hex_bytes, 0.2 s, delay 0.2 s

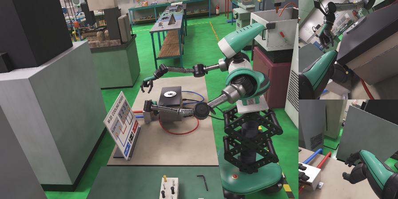R -132 742 1613, -29 92 -28, -94 -22 24, 26, tips 15 26 124, 24 67 125, 6 67 125, -10 40 66, -21 39 60. L -73 823 1412, 5 94 35, -10 35 -93, 10, tips 17 -29 124, 23 -55 126, 5 -52 125, -17 -141 100, -38 -123 85. Base. Camera 880, -7 45 89, 99 14 0

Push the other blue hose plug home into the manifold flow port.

800800800800800800BAD8008008008008008008008008008008008008008008007EA7FB809800800800FFF800800800800800800800800800800800800800800800800800800
